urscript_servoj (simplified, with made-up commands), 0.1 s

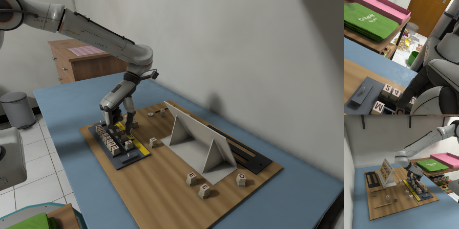R joints 10 33 87 -56 119 138, 518 -178 67, -1 -21 -98, -100 1 1, 5, tips 18 49 176, 22 86 178, 9 64 89, -15 61 79, -31 60 72. Torso joints 424. Base. Camera 295 -806 511, 51 71 -49, 81 -58 0
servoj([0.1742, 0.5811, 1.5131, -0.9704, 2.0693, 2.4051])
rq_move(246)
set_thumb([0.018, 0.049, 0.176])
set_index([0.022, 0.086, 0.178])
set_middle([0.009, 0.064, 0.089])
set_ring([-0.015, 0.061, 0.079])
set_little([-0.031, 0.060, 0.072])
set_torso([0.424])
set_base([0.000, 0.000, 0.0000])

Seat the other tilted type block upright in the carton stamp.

servoj([0.1839, 0.5854, 1.5116, -0.9581, 2.0615, 2.3977])
rq_move(255)
set_thumb([0.021, 0.059, 0.173])
set_index([0.024, 0.075, 0.175])
set_ring([-0.015, 0.062, 0.079])
set_little([-0.031, 0.059, 0.072])
set_base([0.000, 0.000, -0.0001])
